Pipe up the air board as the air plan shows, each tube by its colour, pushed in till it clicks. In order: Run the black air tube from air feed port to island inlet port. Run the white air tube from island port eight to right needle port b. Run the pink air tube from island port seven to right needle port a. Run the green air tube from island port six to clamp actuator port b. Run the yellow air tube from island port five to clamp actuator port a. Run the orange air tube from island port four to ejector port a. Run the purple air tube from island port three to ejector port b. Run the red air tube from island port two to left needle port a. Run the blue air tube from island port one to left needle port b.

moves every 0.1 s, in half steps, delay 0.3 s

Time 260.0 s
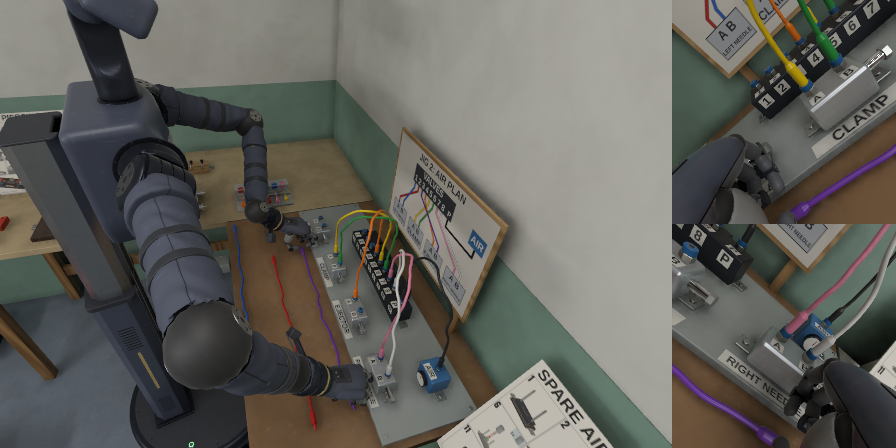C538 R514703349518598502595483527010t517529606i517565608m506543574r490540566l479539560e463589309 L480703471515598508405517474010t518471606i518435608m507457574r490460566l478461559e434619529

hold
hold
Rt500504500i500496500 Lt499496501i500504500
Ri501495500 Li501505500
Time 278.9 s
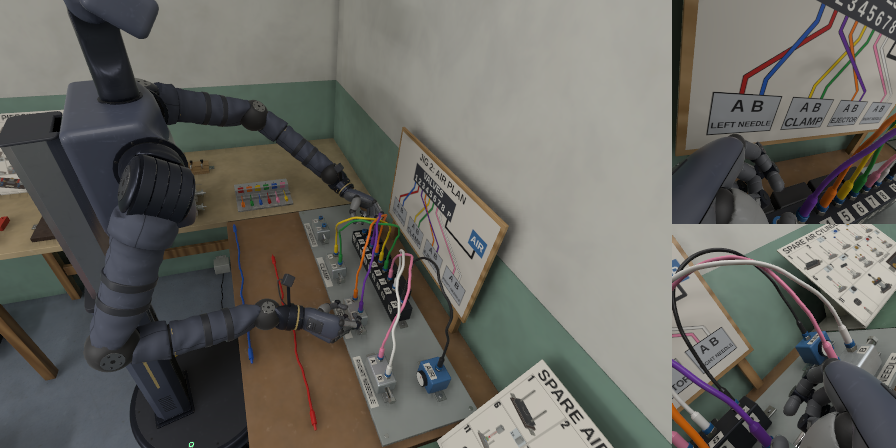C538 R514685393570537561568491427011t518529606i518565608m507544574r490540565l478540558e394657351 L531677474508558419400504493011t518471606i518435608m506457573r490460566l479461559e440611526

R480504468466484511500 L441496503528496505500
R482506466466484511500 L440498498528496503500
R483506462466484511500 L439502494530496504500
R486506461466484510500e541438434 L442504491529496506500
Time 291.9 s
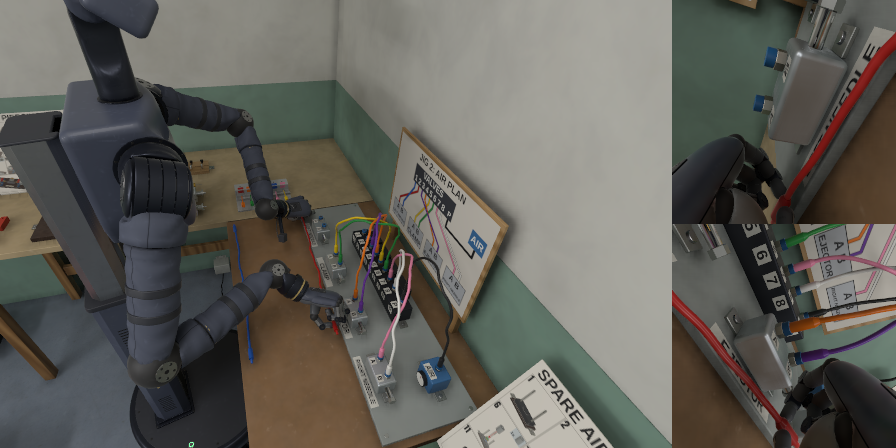C538 R506697390531582453595479524001t518535606i519557608m507544565r490542558l479541553e416660344 L477703515501579561406522473001t517466606i518443608m506457567r490459560l479460554e425622537

R495486526537502508500 L507472496465502491500m500499498l500499498
R495488526535502509500 L510472492465502491500m500499499r499499499l500499499
R493490527535502509500 L511470491465502491500
R492492531535504507500e492498498 L513470489463504490500e465474528
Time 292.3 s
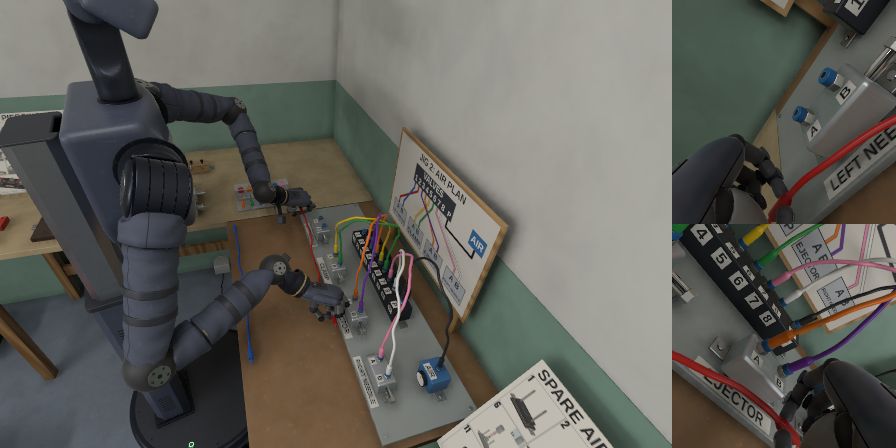C538 R505693394525593474596479518001t517535606i520556608m507545563r490543556l478541552e415658342 L478697513507592540408521468000t517465606i519443608m506456564r490458557l479459552e419616546

R491492533536508506500 L516470486463506492500
R491492535534510505500 L516468486465508493500
R492492537534514505500 L517468484467508493500
R490492537532516505500 L519468484469510494500
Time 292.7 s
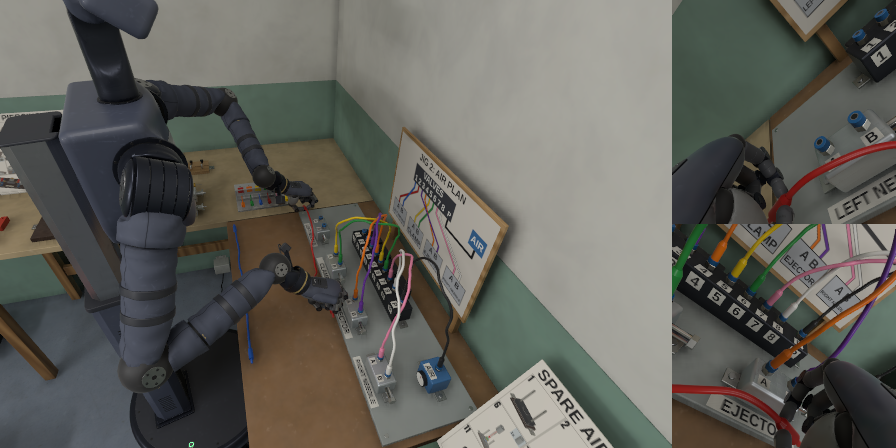C538 R503691400519598495598481512001t517535606i520557608m507545563r490543556l478541551e414658342 L481692511514597518408519465001t517465606i519443608m506455563r490458556l478458551e410611553

R490492537531518502500 L521470485469512494500
R490494537529520500500 L521474483468512495500
R492494537529522500500e471508538 L524476482468512495500e492484508
R490496539529522500500e481504524 L526476480468512495500
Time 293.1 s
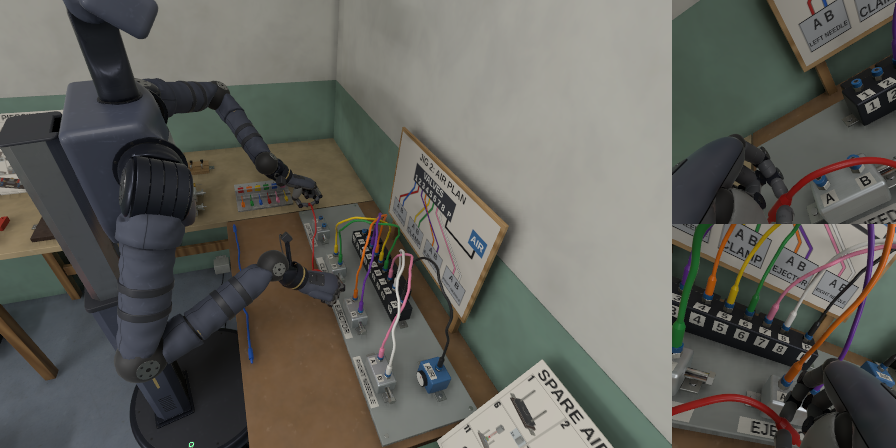C538 R500689410516596521599484496001t517535606i520556608m507545563r490543556l478541551e409660347 L486684506520597489407515467001t517465606i519443608m506455563r490458556l478458551e404607557

R490494539530522498500e482502520 L529478479470512496500
R489494541530520496500e477500525 L532480475469512498500
R488492544530520496500e476500529 L536482475469512498500
R487494546530520496500e475500532 L538486473468512497500
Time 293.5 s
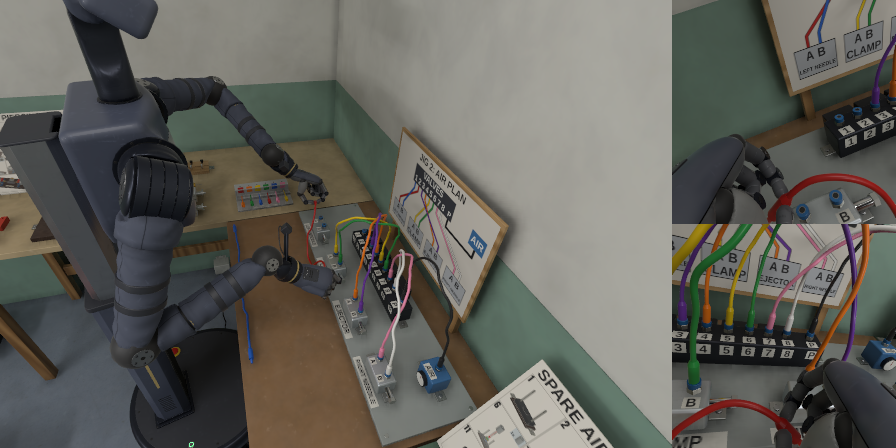C538 R499688419521590539596487476000t517535606i520556608m507545563r490543556l478541551e403662355 L491679501521591465404511473000t517465606i519443608m506455563r490458556l478458551e402604558

R487494548529520493500e472500536 L541488472467512499500
R486492550529520491500e471498540 L543490470469512500500
R486490552529520491500e475498539 L548492467469510500500i501510494r500499499
R485490556529520491500e481500538 L551496466469510500500t502492496
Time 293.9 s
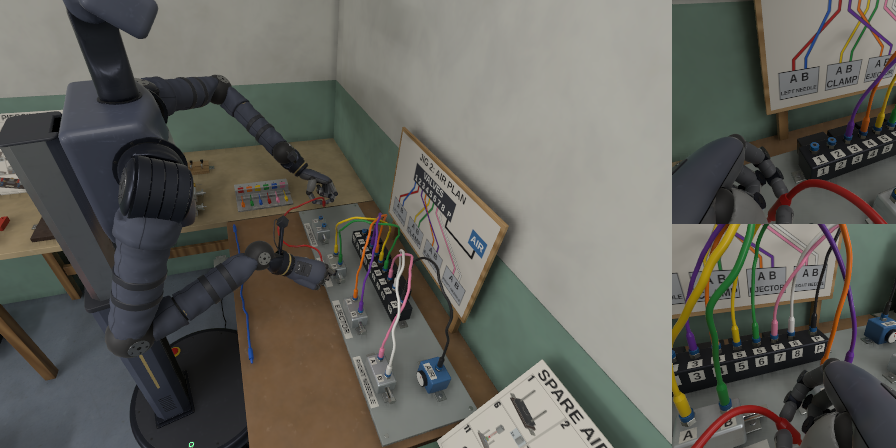C538 R496686429531579553591491460000t517535606i520557608m507545563r490543556l478541551e397662361 L499675494518580443402507479000t517465606i519443608m506455563r490458556l478458551e406602557

R483490562528522489500e487500542 L557500464469510500500i502509495
R481486569526522488500e492502544 L565500460471510500500
R479482579523518490500e511508544 L573502451475510501500
R475480586519516493500e530514541 L579504447481508501500
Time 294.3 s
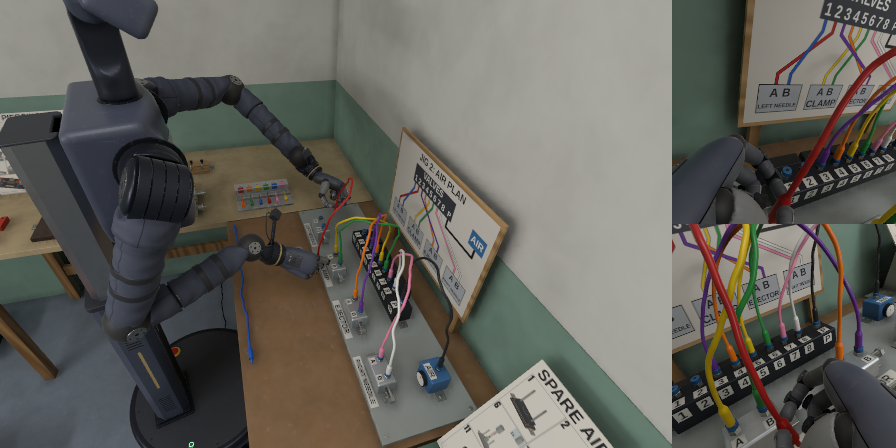C538 R494683441545563563583496445001t517535606i520557608m507545563r490543556l478541551e392662370 L509673486512564424401503487001t518465606i518444608m506455563r490457556l478458551e418600551

R476478582512512495500e544516537 L577504446487506501500t501490496i501510494
R478478575507506496500e547516533 L567506452494502500500t501488494i502512492e547534426
R481482561t503509496l500500499e545514527 L543516462t502486493i503514491e523542444
R483486547e537510523 L523526475500498500500t502484492i503515490e510540461
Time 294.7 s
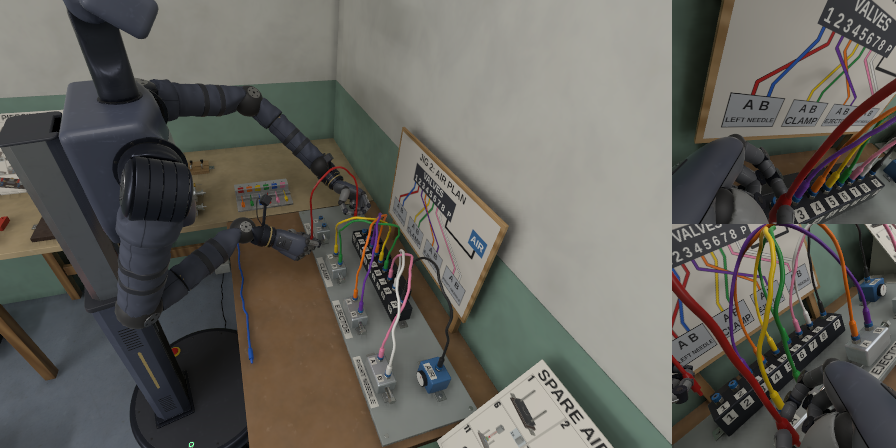C538 R489679459557550565575500434001t517535606i520557608m507545563r490543556l478541551e394663379 L525673476506550414400500494001t518465606i519444608m506455563r490457556l478458551e435603536

R490492528e522506512 L509518488t502485492e504526478
Lt502490495i502511493m500499499
Lt502492496i501509494
Li499509494
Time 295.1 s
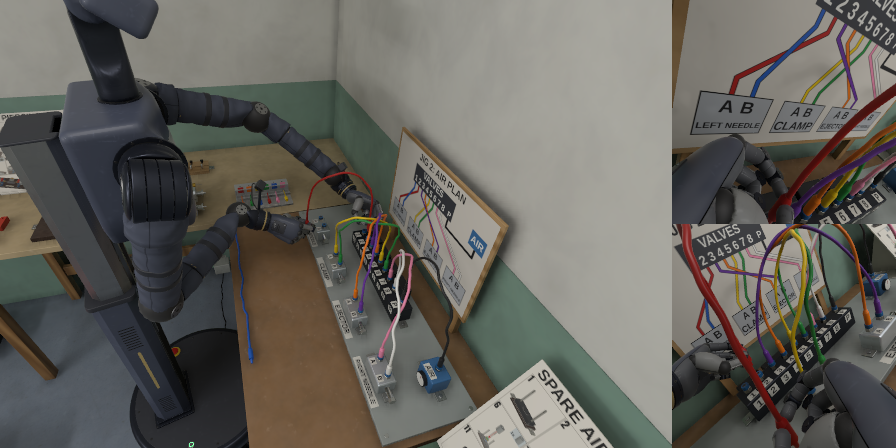C538 R485675471559548565574500432001t519535606i520557608m507545563r490543556l478541551e403666386 L534676468505549413400500495000t517465606i519443608m506455563r490457556l478458551e442611523

L500500500
hold
hold
hold
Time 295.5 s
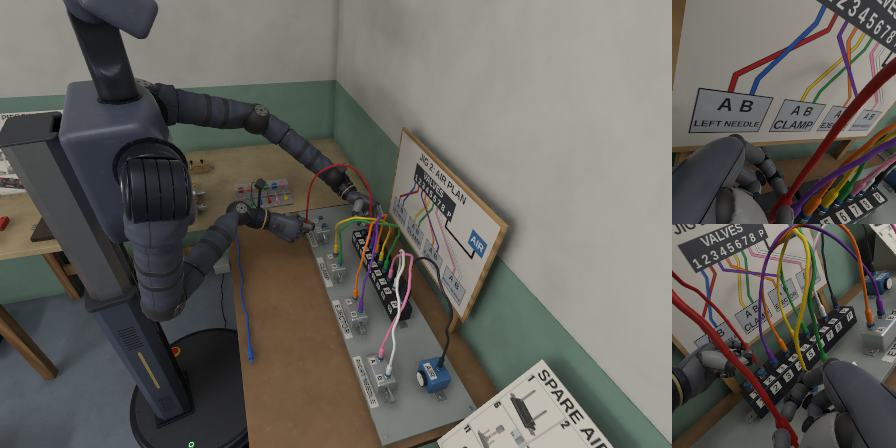C538 R485675471559548565574500433001t519535606i520557608m507545563r490543556l478541551e404666386 L534677468505549413400500494001t517465606i519444608m506454562r490457556l478458551e442612522

hold
hold
hold
hold
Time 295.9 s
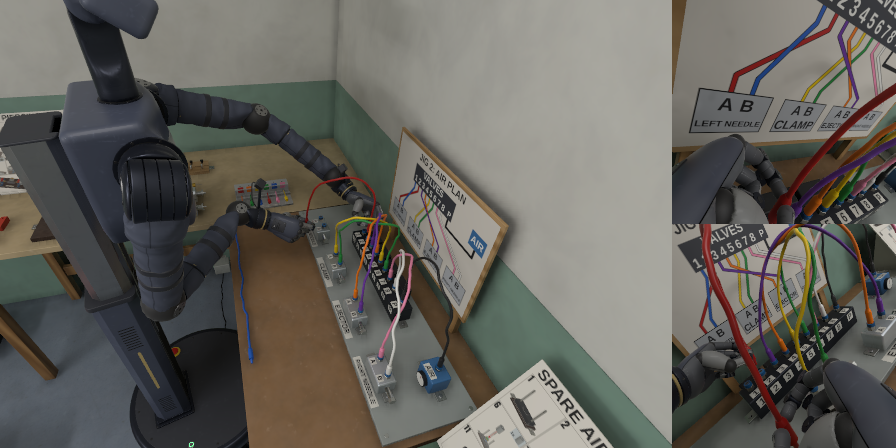C538 R485675471559548565574500433001t519535606i520557608m507545563r490543556l478541551e404666386 L534677468505549413400500494001t518465606i519444608m506454562r490457556l478458551e442612522

hold
hold
L501508502495500495500
L501516504492500490500
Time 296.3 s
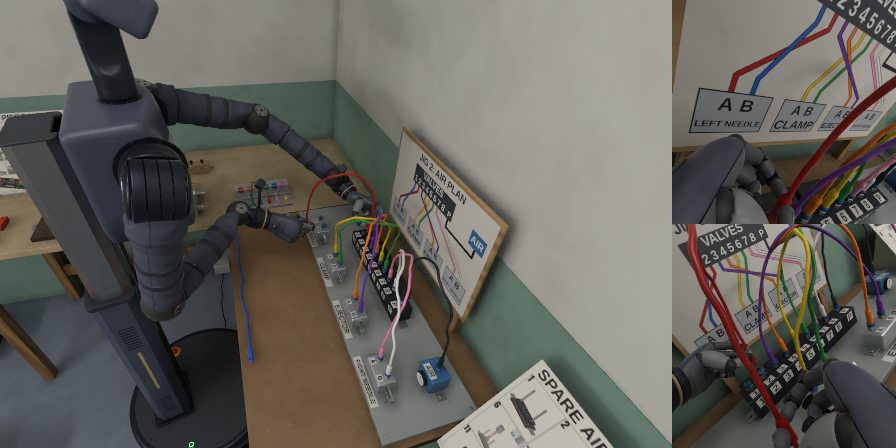C538 R485675471559548565574500433001t519535606i520557608m507545563r490543556l478541551e404666386 L534677468505549413400500494001t518465606i519444608m506454562r490457556l478458551e442612522

L501522502492500492500t501490495i502510494m500501501
L501520502493500494500t501491496i502509495
L500518500495500497500
L500514500
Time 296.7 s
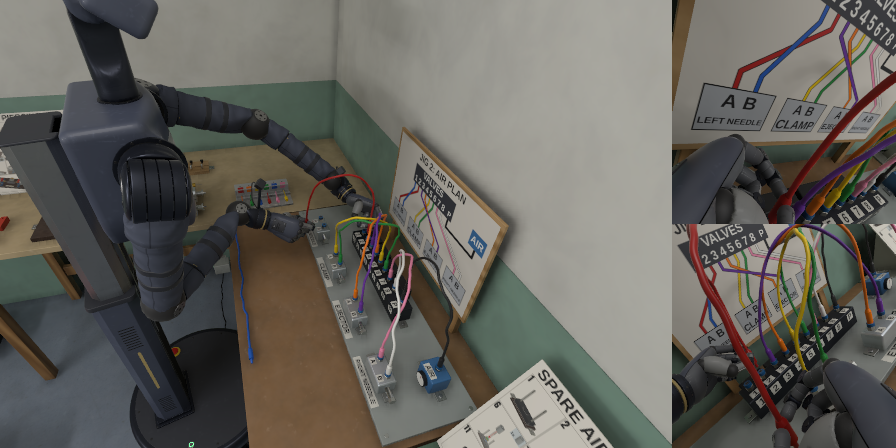C538 R485675471559548565574500433001t519535606i520557608m507545563r490543556l478541551e404666386 L534678469507546411400504494001t518465606i519444608m506454562r490457556l478458551e441616521

L500512500
L498512499502500501500
L498514499508500500500t501490496i502510494
L498516501512500501500t501488494i502512492
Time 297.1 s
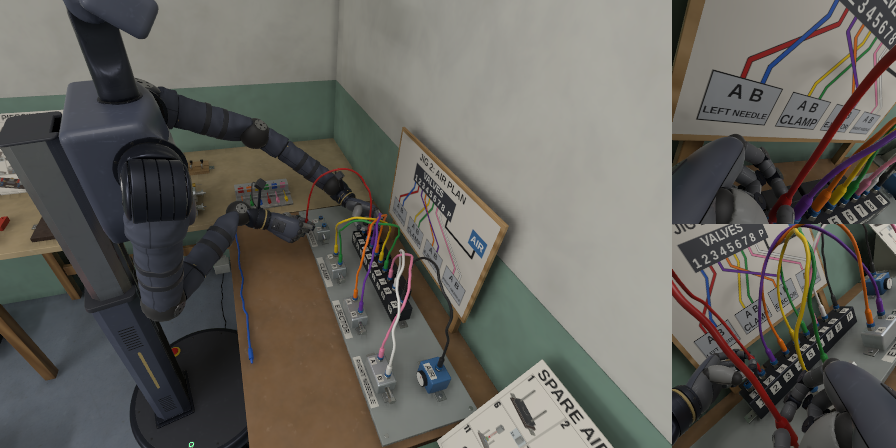C538 R485675471559548565574500433001t519535606i520557608m507545563r490543556l478541551e404666386 L534682469508542410400506494001t518465606i519444608m506455563r490457556l478458551e441622516

Lt501486493i501513491
Lt500484492i500515491
L498510499t501483491i503517489
R500500500 Lt501481489i504519487
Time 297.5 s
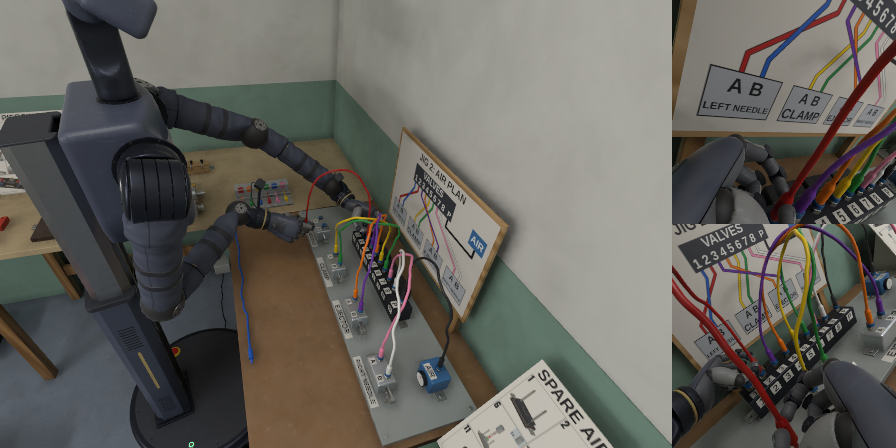C538 R485675471559548565574500433001t519535606i520557608m507545563r490543556l478541551e404666386 L534684469508547412400506494001t519465606i520444608m506455563r490457556l478458551e441621516

hold
hold
hold
hold
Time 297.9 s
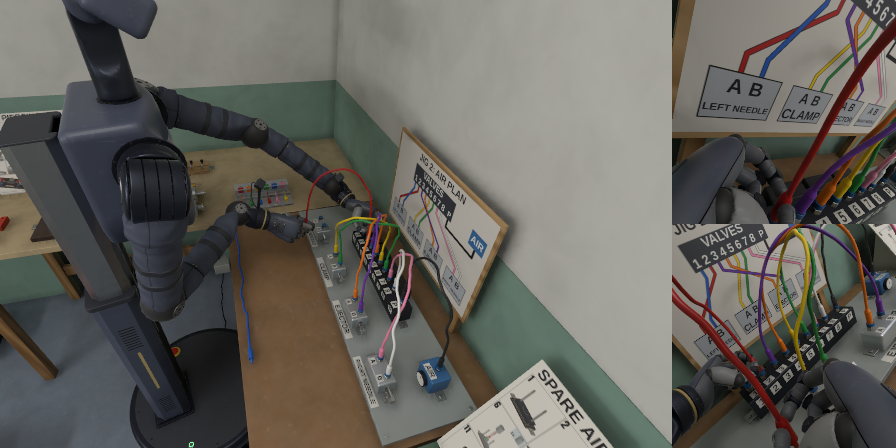C538 R485675471559548565574500433001t519535606i520557608m507545563r490543556l478541551e404666386 L534684469508547412400506494000t519465606i519443608m506455563r490457556l478458551e441621516

hold
hold
L496514499508500500500
L497518497515500500500
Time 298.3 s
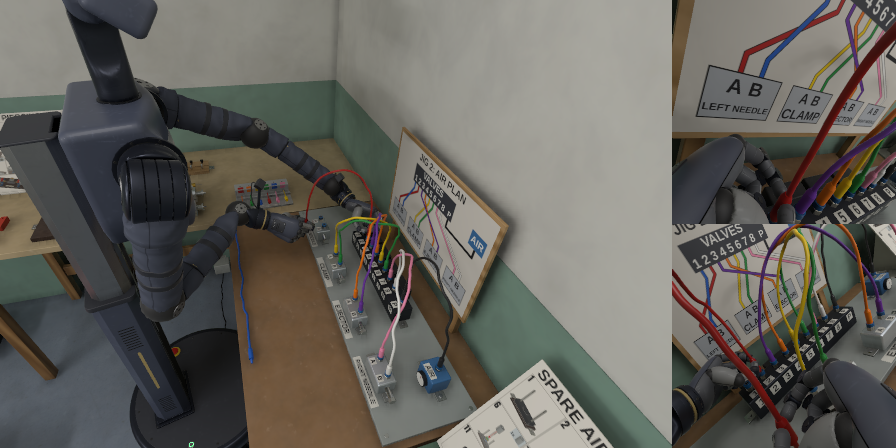C538 R485675471559548565574500433001t519535606i520557608m507545563r490543556l478541551e404666386 L534684469508547412400506494000t519465606i519443608m506455563r490457556l478458551e441621516

L496522499
L496526501505500503500
L495528503
L495528503
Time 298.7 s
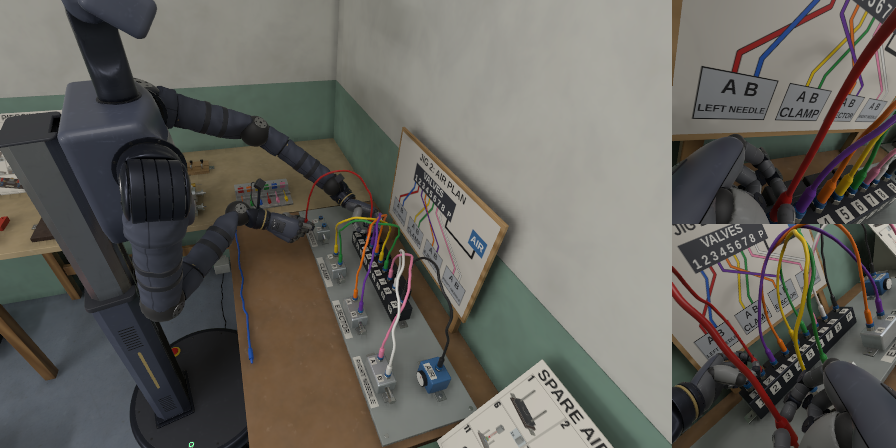C538 R485675471559548565574500433001t519535606i520557608m507545563r490543556l478541551e404666386 L534685468508552415400507495000t519464606i519443608m506455563r490457556l478458551e442620517

L493528502
hold
hold
hold
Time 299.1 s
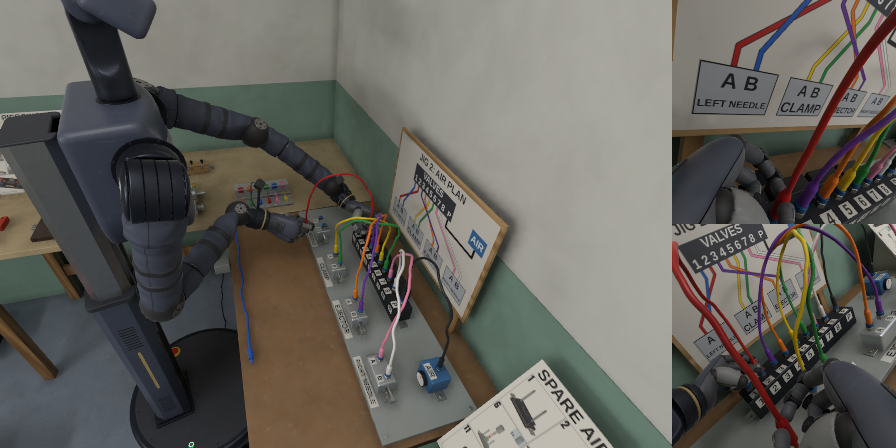C538 R484675471559548565574500433001t519535606i520557608m507545563r490543556l478541551e404666386 L534686468508553415400507495000t520464605i519443608m506455563r490457556l478458551e442620516

hold
L497508503496500499500
L499498504493500496500
L499496502495500497500
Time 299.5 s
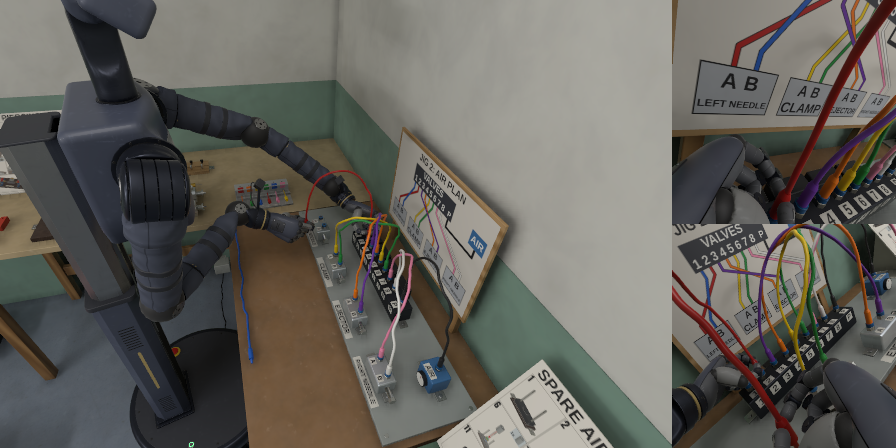C538 R484675471559548565574500433001t519535606i520557608m507545563r490543556l478541551e404666386 L534686468508553415400507495000t520463605i519443608m506455563r490457556l478458551e442621516

hold
L499498502t501484491i504517489
Lt501487493i503515491
Lt501485492i504516490
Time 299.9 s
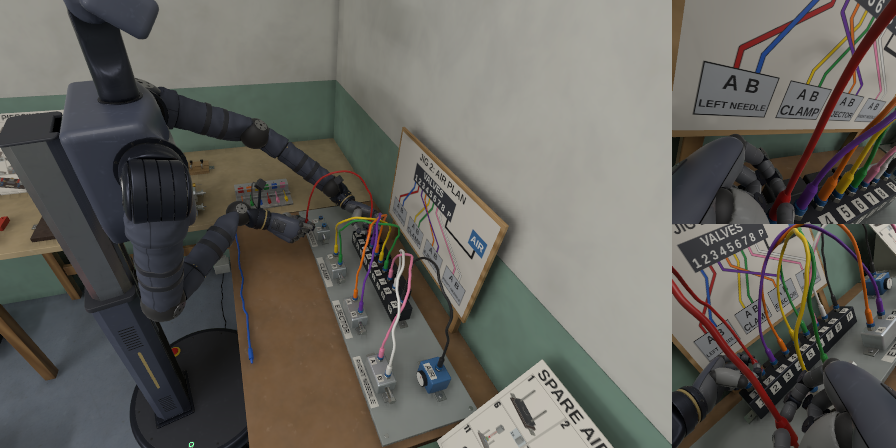C538 R485675471559548565574500433001t519535606i520557608m507545563r490543556l478541551e404666386 L534686468509550414400509495000t519464605i519443608m506455563r490457556l478458551e441622516

L499506502t500490495i502512493m500499499
L498514501t500492496i502510495
L498516499t499491495i500511494
Lt498490495i497512493
L499510498t499495498i500505497
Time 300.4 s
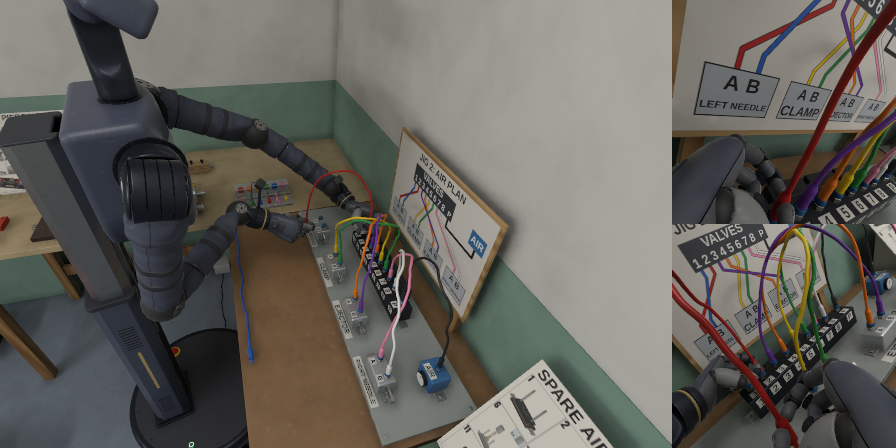C538 R485675471559548565574500433001t519535606i520557608m507545563r490543556l478541551e404666386 L534686469509549413401509495000t520464606i521443608m506455563r490457556l478458551e441622516

L499504498t500501500i501500500
L499500498t500502500i500498500
Lt500503501i502498500
Lt500504502i501497500
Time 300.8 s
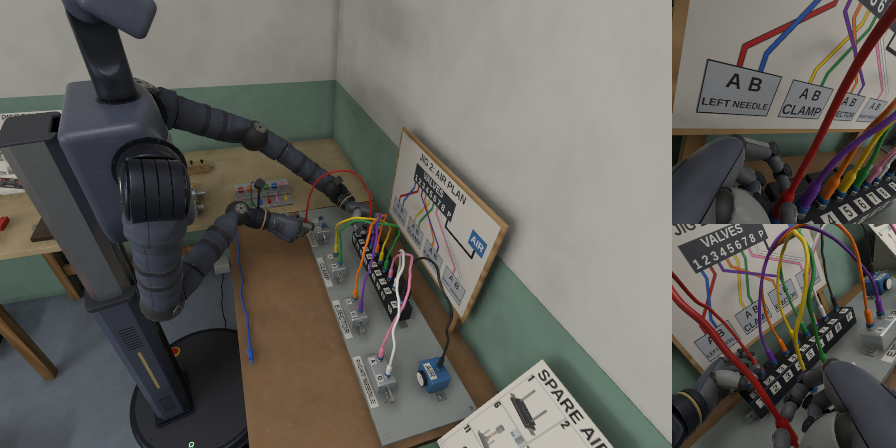C538 R485675471559548565574500433001t519535606i520557608m507545563r490543556l478541551e404666386 L534686469509549414401509494001t521465605i524444608m506454562r490457556l478458551e441623515

Lt499503500i500496500m500501502r500501501l500501501
Lt498501500i497496500m500501505
Lt497500500i496498500m500501506r500502506l501502505
L498492514t498502500i496497499m500500506l501501504
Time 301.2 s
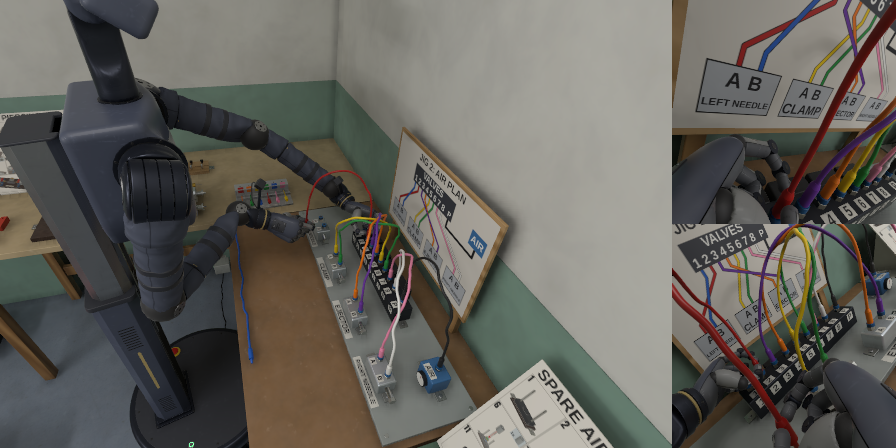C538 R485675471559548565574500433001t519535606i520557608m507545563r490543556l478541551e404666386 L534686469509550414401509495006t521468606i525440609m506454562r490457556l478458551e441622515

L495482534i497498499m500500506r500501505l501502504
Re527506491 L497480532t499502500i497499499m500501505r500500503l500501504
R499500502e566514478 L498490516i498500500m500501504
Re590514475 Lr500500502
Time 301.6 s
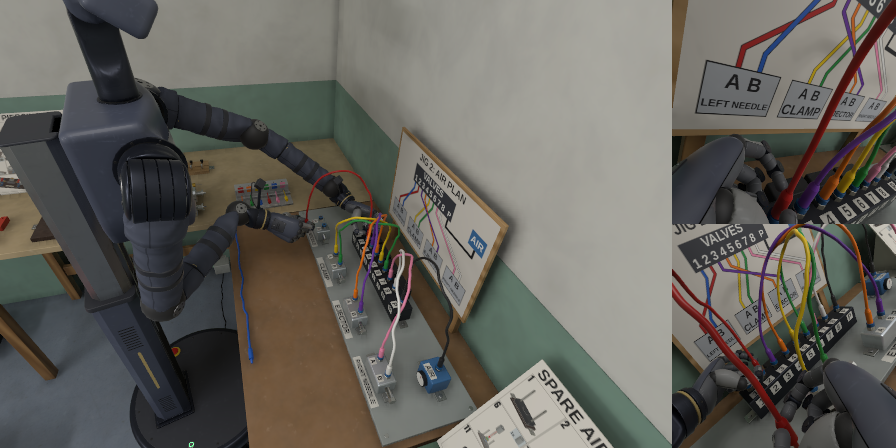C538 R485675471559548565574500433001t519535606i520557608m507545563r490543556l478541551e404666386 L534686470509550414401509495009t518470606i521436608m506456568r490459561l479460555e441622516

Rt500510495i501489493e596508476 Lr500500502l501500501
Rt501512494i502487492e596502482 Lr500500502
Rt501514493i502486491e594496488
Rt502516491i504484490e593492494
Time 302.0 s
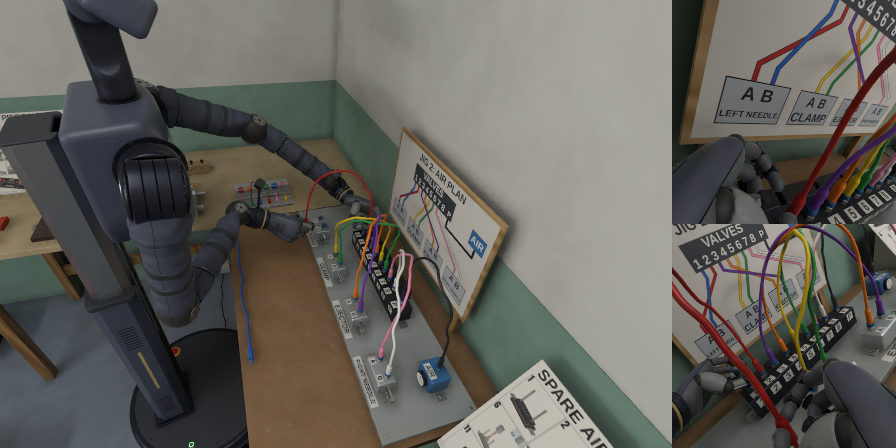C538 R485675472559548565574500432001t519535606i520557608m507545563r490543556l478541551e415669382 L533683474509550414401509495011t518472606i518435608m506457574r490459564l478461559e440620520

Rt502518490i504482488e592486498
Rt502519489i504482487e588480503
Re565482505 L492492523
L479482556
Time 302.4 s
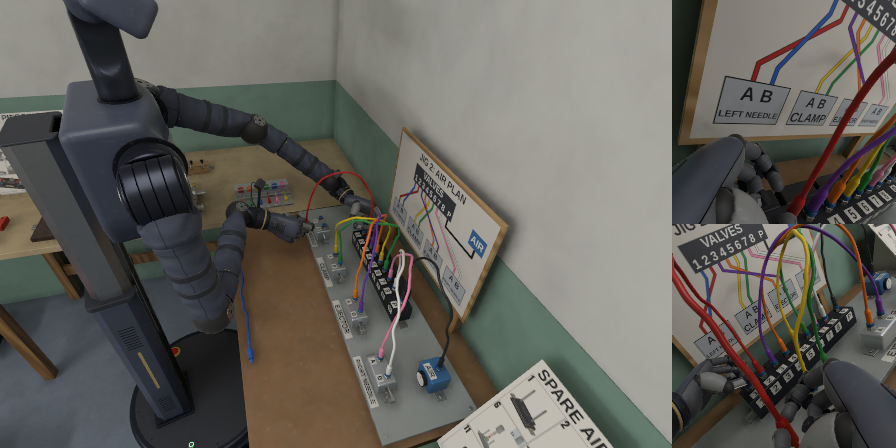C538 R485675471559548565574500432000t519535606i519556608m507545563r490543556l478541551e436668380 L533683474509550414401509495011t518472606i518435608m506457574r490459566l479461559e440620520

R494500515t501517491i504484489m500500499 L467476582
R488498536t501512494i503487492r500500499l500501500 L458478588
R485498556t500508496i502491495e491500558 L455482589
R483498572e490498574 L455484589
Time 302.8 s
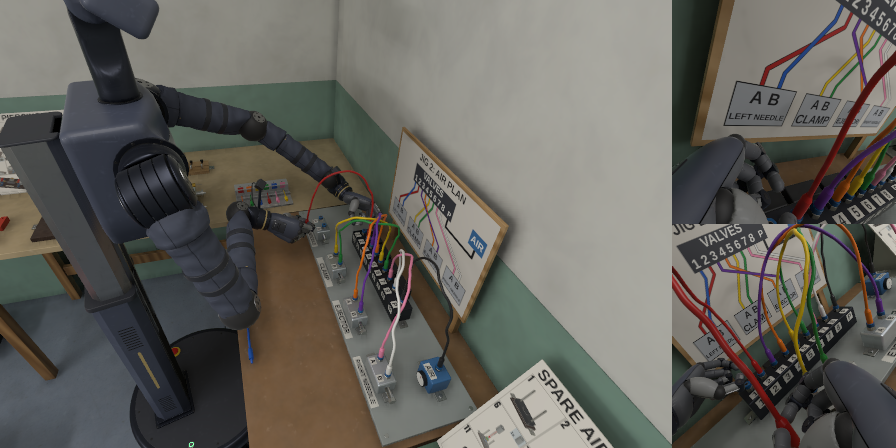C538 R485675471559548565574500432000t519535606i519556608m507545563r490543556l478541551e449665380 L532682479509550414401509495011t518472606i518435608m506457574r490459566l479461559e438618525

R491500580l501500500e493492581 L455484589
R503502582498500501500e511482582 L453486589
R526504571t501511495i502489493e539470571 L452486586
R554508554t501513493i502487491e559464549 L454486585
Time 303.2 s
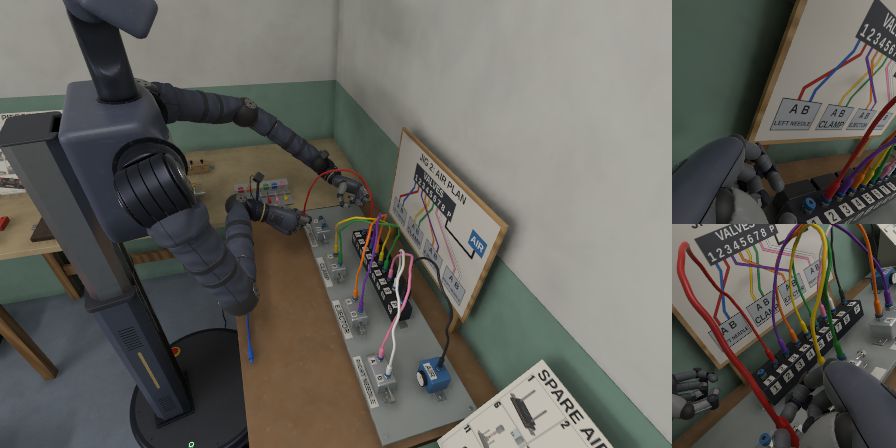C538 R482675482559548565574500432001t518535606i519556608m507545562r490543555l477542550e447665391 L522677498509550414401509494011t518472606i518435608m506457574r490459566l479461559e429612538

R563514534t501515492i503486490e560464531 L458486580
R555516519t502517490i504484489e549470517 L462490571
R537514510t502519489i504483487e534478511 L467490560
R519510505i504482487e523486506 L472490550
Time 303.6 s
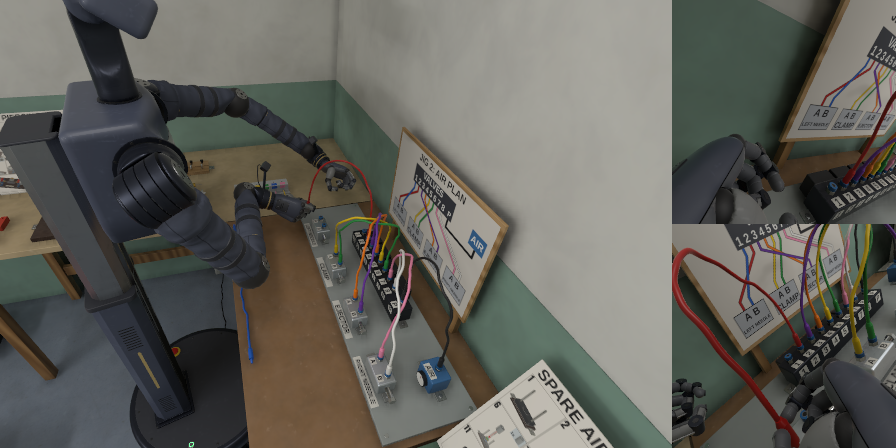C538 R487676498559548564573500432001t518535606i519556608m507545562r490543555l478542550e453659407 L512674518509550414401509494011t518472606i518435608m506457574r490459566l479461559e421609547

Rt501515492i503485490e514492504 L482492535
R502500501t500510495i502489493m500501499r500501499 L492498512
Rt500508496i501491494
Rm499500500
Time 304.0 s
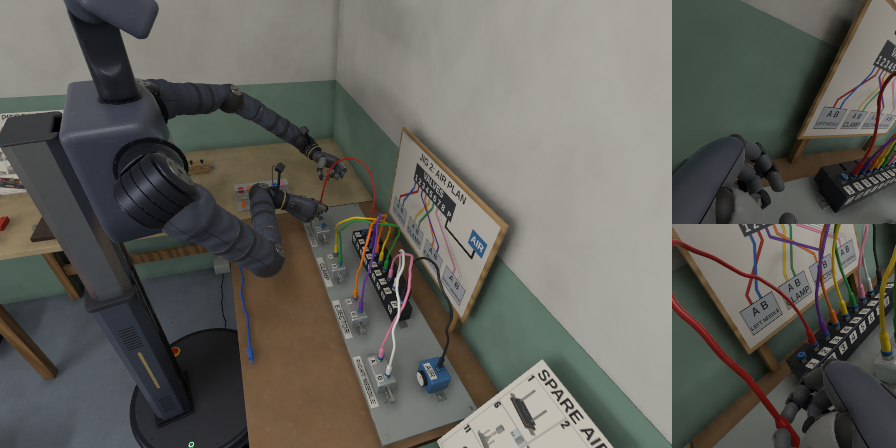C538 R496679501559549564574500432000t518535606i519556608m507545562r490543555l478542550e461654410 L504672531509550414401509494011t518472606i518435608m506457574r490459566l479461559e416607551

Ri499491494m500499501r500499500
hold
hold
hold
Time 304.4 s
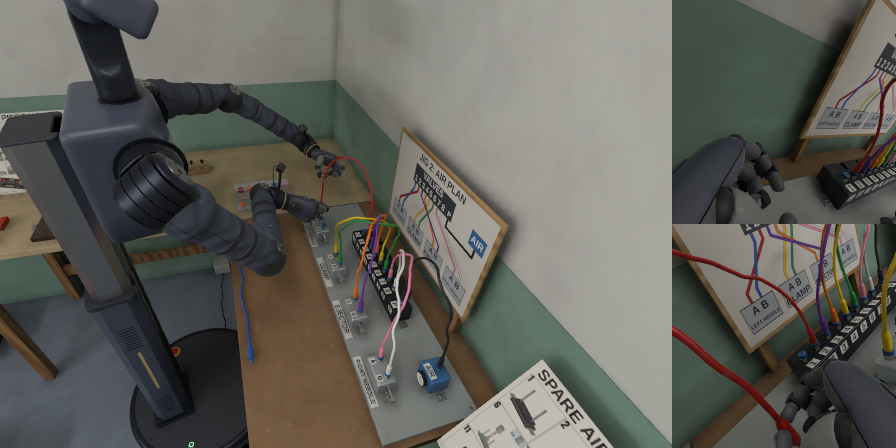C538 R496679501559549564574500432001t517535606i518556608m506546561r490544555l478542550e462654410 L503672533509550414401509495011t518472606i518435608m506457574r490459566l479461559e415607551

hold
hold
R501508498506500493500
R501516498509500488500
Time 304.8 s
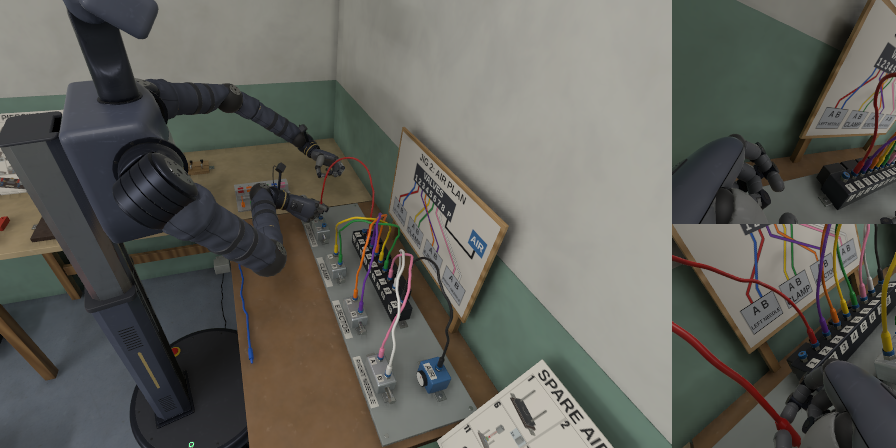C538 R496679501559549564574500432001t517535606i518556608m507545562r490543555l478542550e462654410 L503672533509550414401509495011t518472606i518435608m506457574r490459566l479461559e415607551

R501520498509500488500
R500518500509500490500
R500516500e484508498
R501514498e483510495
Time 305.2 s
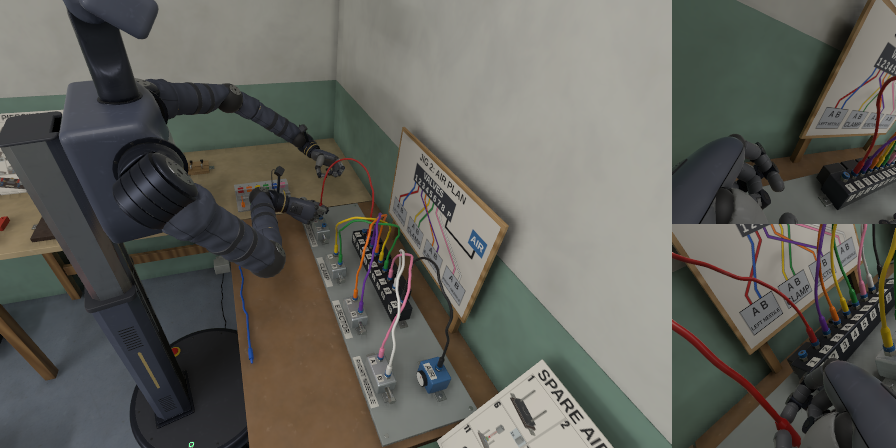C538 R496681501561544566574499432001t517535606i518556608m507545562r490543555l478542550e461654409 L503672533509550414401509495011t518472606i518435608m506457574r490459566l479461559e415607551

R498512499e486508496
R500512500498500501500e490506499
R500512500492500506500t502510495i502490494e496502501
R498514499489500511500t502512495i503488493e505494503
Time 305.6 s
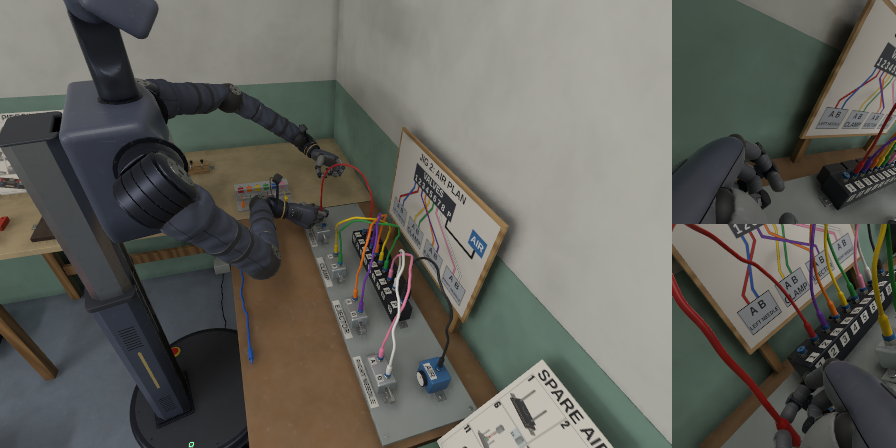C538 R496684501563539568574499432001t517535606i519556608m507545562r490543555l478542550e458656409 L503672533509550414401509495011t518472606i518435608m506457574r490459566l479461559e415607551

R498512499491500510500t501514493i503486491e507494504
Rt501516492i503485490
Rt502517490i504483488
Rt502519489i504482487
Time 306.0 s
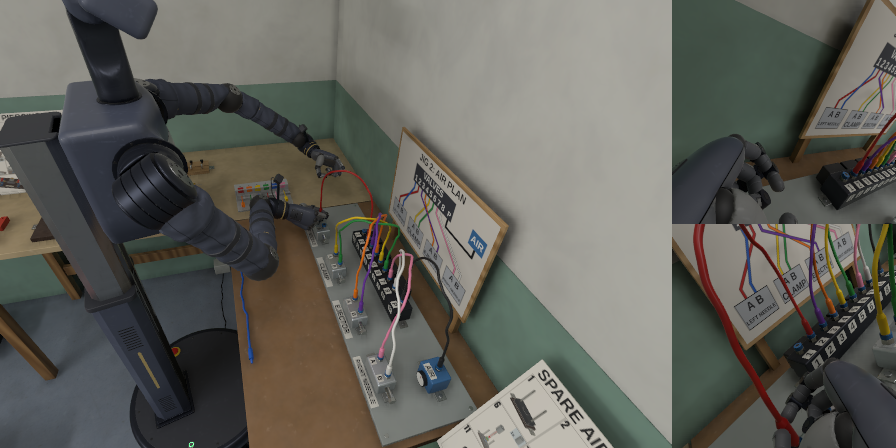C538 R496686501561544566574498432001t518535606i518556608m507545562r490543555l478542550e457656409 L503672533509550414401509495011t518472606i518435608m506457574r490459566l479461559e415607551

Rt501519489
hold
hold
R498506499
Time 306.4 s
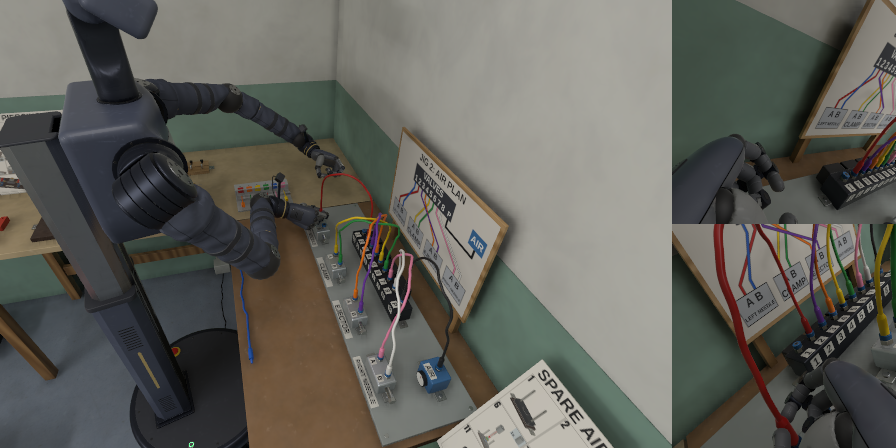C538 R496687501561546565574499432000t519535606i519556608m507545562r490543555l478542550e458656410 L503672533509550414401509495011t518472606i518435608m506457574r490459566l479461559e415607551

hold
R498508499498500499500
R498512501493500496500
R497516503491500495500
R498520501492500498500
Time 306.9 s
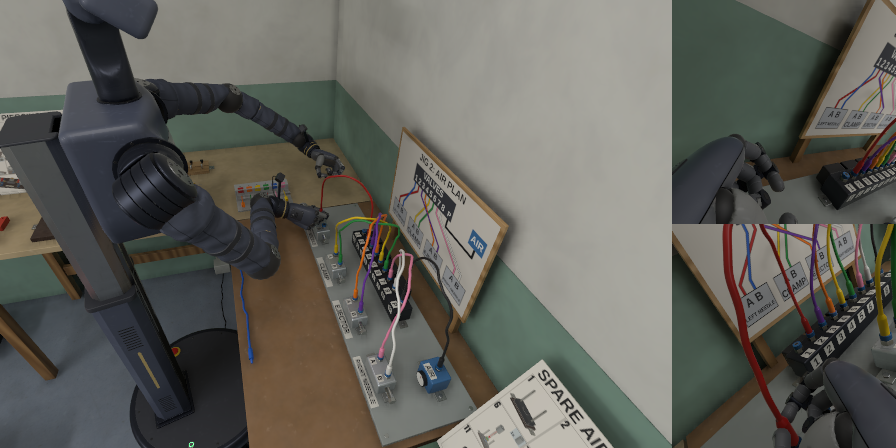C538 R496687501561546565574499432000t519535606i519556608m507545562r490543555l478542550e458656410 L503672533509550414401509495011t518472606i518435608m506457574r490459566l479461559e415607551

R498522499
R496524499
R498520499
hold
